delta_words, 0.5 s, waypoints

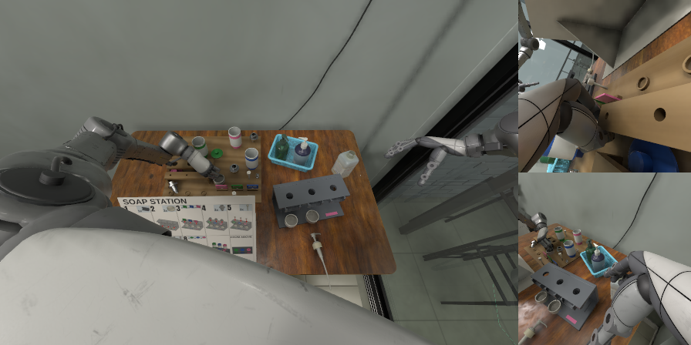R 453 547 355, -48 82 -32, -43 10 90, 104, tips 9 -10 133, 25 112 135, 6 113 135, -11 113 131. L -197 814 486, 46 88 15, -64 21 74, 0, tips 17 -42 133, 19 -54 134, 7 -47 76, -11 -43 68. Base. Head 22 58. Camera 846, 0 85 52, 100 0 0

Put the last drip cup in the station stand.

R near 1 tipaway 0t500500500i500500500m500500500r500500500 L up 83 near 1 tipaway 0 open 1t504466482i507532479m500500495r500499495 B500500500
